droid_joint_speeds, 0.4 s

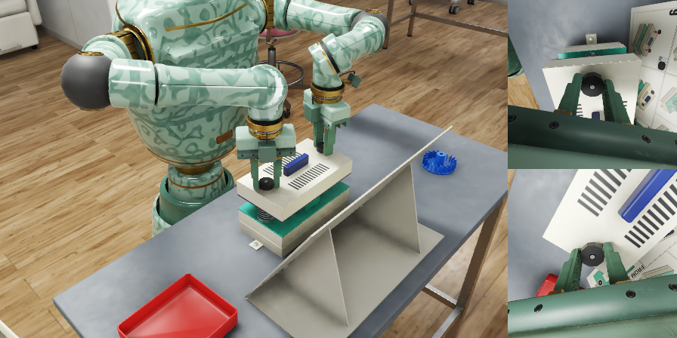R joints 122 39 -111 108 -104 93 -102, 482 -174 957, -1 1 -100, 66 75 0, 31. L joints 100 13 -83 92 -132 120 109, 484 9 957, -1 0 -100, 95 -32 -1, 29. Torso joints 257. Base. Camera 1017 -724 1536, -59 57 -58, 71 70 -3

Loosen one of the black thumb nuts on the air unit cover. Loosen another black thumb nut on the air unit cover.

[0.07, -0.03, -0.10, 0.00, 0.07, -0.08, -1.78, 0.81, -0.16, -0.04, 0.21, 0.00, -0.33, 0.29, 1.61, 1.00, 0.000, 0.000, 0.000, 0.000]
